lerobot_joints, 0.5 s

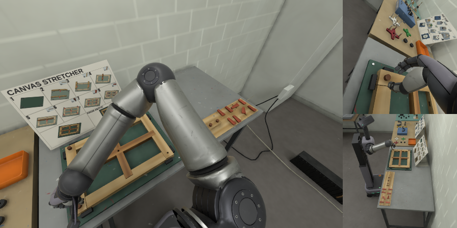R joints 118 15 57 121 -119 -36 75, 381 122 69, -3 0 -100, 64 77 -2, 30, tips 13 18 104, 20 61 105, 5 61 105, -8 34 55. Torso joints 774. Base. Head -43 48. Camera 108 -54 587, 49 -46 -74, -68 -73 0
{"j1.pos": 117.5, "j2.pos": 15.1, "j3.pos": 57.2, "j4.pos": 120.8, "j5.pos": -119.3, "j6.pos": -35.6, "j7.pos": 74.7, "grip.pos": 38, "thumb_x.pos": 12.9, "thumb_y.pos": 17.9, "thumb_z.pos": 104.3, "index_x.pos": 19.9, "index_y.pos": 60.6, "index_z.pos": 105.0, "middle_x.pos": 5.3, "middle_y.pos": 60.9, "middle_z.pos": 105.4, "ring_x.pos": -8.4, "ring_y.pos": 34.0, "ring_z.pos": 55.4, "t1.pos": 774.1, "forward.pos": 0.0, "left.pos": 0.0, "turn_left.pos": 0.0, "pan.pos": -43.2, "tilt.pos": 48.0}

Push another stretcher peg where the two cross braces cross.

{"j1.pos": 127.6, "j2.pos": 33.7, "j3.pos": 41.5, "j4.pos": 123.5, "j5.pos": -87.1, "j6.pos": -23.4, "j7.pos": 23.5, "grip.pos": 37, "thumb_x.pos": 12.7, "thumb_y.pos": 18.2, "thumb_z.pos": 104.3, "index_x.pos": 20.3, "index_y.pos": 60.7, "index_z.pos": 105.0, "middle_x.pos": 5.4, "middle_y.pos": 61.4, "middle_z.pos": 105.4, "ring_x.pos": -8.4, "ring_y.pos": 34.0, "ring_z.pos": 55.5, "t1.pos": 773.5, "forward.pos": 0.1, "left.pos": -0.1, "turn_left.pos": 0.0, "pan.pos": -43.2, "tilt.pos": 48.0}
